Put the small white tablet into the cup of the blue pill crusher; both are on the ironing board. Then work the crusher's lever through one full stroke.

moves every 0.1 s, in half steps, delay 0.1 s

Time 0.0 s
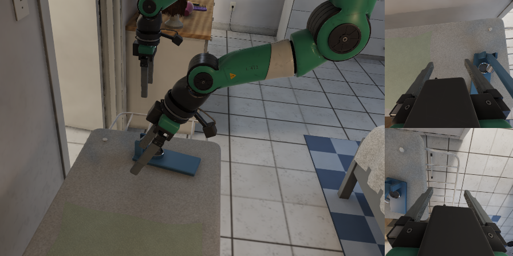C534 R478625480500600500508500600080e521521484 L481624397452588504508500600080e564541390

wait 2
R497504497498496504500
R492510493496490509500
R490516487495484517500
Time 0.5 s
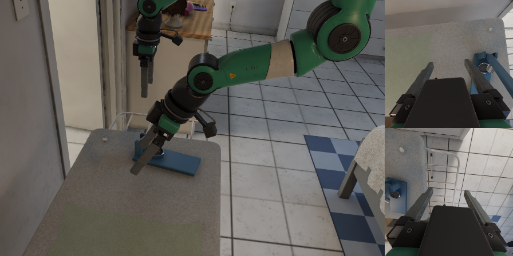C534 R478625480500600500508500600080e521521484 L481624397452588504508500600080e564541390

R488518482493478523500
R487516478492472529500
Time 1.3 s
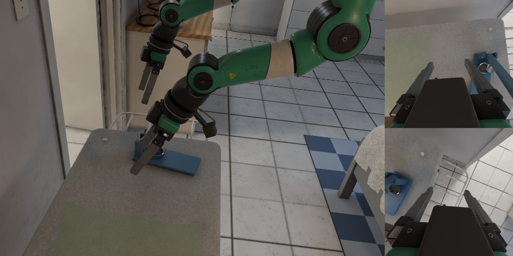C534 R475627473469594489476503597080e548537486 L481624397452588504508500600080e564541390

R506482490499484519500
R502488494
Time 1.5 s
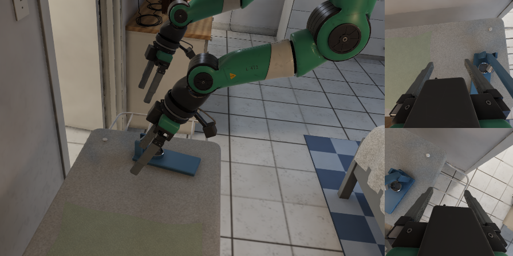C534 R476625472464592488471501596080e551538487 L481624397452588504508500600080e564541390

hold
R500498500
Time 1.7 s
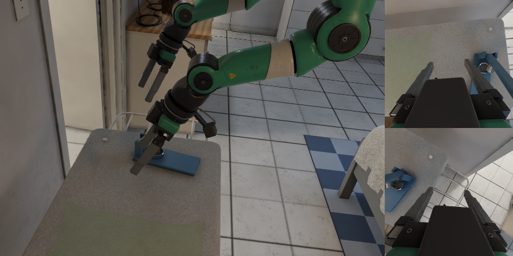C534 R476624472461591486467500595080e554539487 L481624397452588504508500600080e564541390

hold
hold
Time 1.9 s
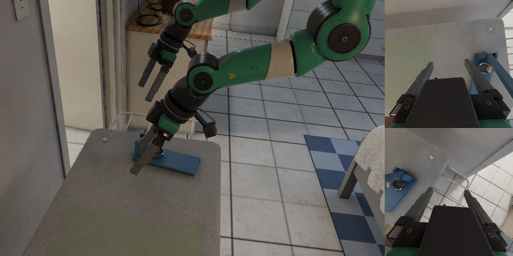C534 R476624472460591486467500594080e554539487 L481624397452588504508500600080e564541390

B501502500
B507510500
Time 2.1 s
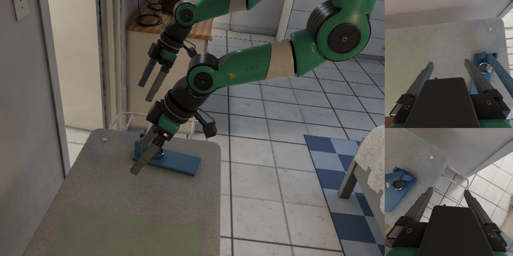C534 R476624472460591486467500594080e554539487 L481624397452588504508500600080e564541390

B515523500
B524536500
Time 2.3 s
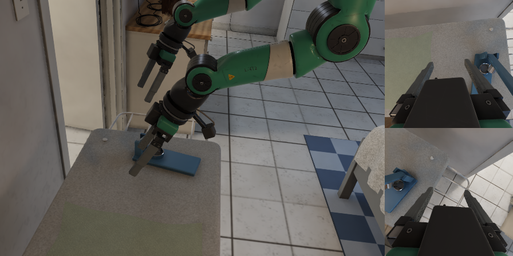C534 R474624468460591486467500594080e551539483 L478624393452588504508500600080e561541386

B529544500
B531547500
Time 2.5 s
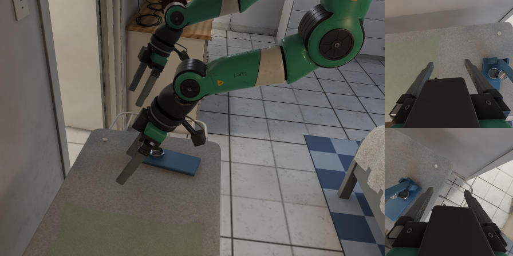C534 R467624459460591486467500594080e545539475 L471624385452588504508500600080e554541378

B529544500
B524537500
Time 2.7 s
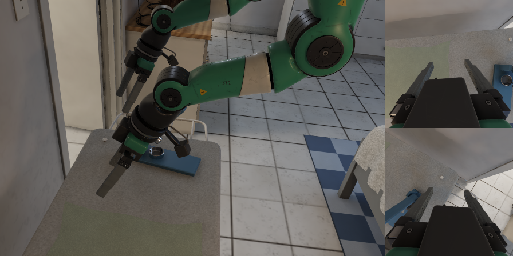C534 R459624450460591486467500594080e537539466 L464624375452588504508500600080e547541368

B517525500
B508511500
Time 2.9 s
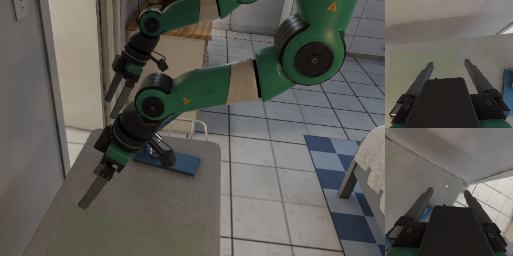C534 R455624444460591486467500594080e533539460 L459624369452588504508500600080e543541363

hold
hold
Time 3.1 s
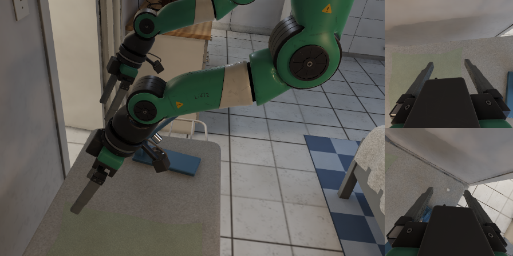C534 R454624443460591486467500594080e532539459 L458624369452588504508500600080e542541362

hold
hold
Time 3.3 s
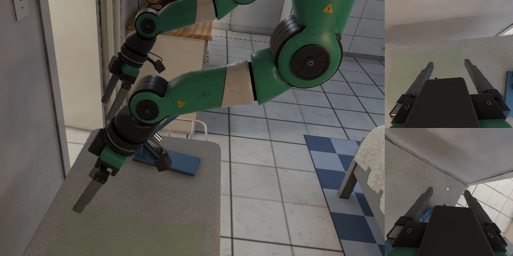C534 R454624444460591486467500594080e532539460 L459624369452588504508500600080e542541362

hold
R500504500 L500504500
R500516500e500516500 L500516500e500516500
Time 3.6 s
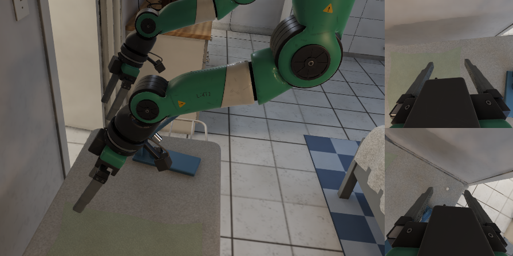C534 R454624444460591486467500594080e532539460 L459624369452588504508500600080e542541362

R500534500e500534500 L500534500e500534500
R500552500e498550499 L500552500e498550499
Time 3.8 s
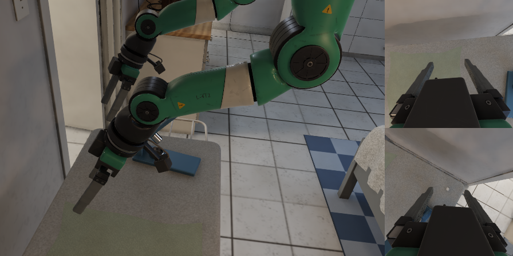C534 R454625444460591486467500594080e532539459 L459626369452588504508500600080e542542362

R500564500e496554500 L500562500e496556500
R500566500e494556500 L500566500e496556500
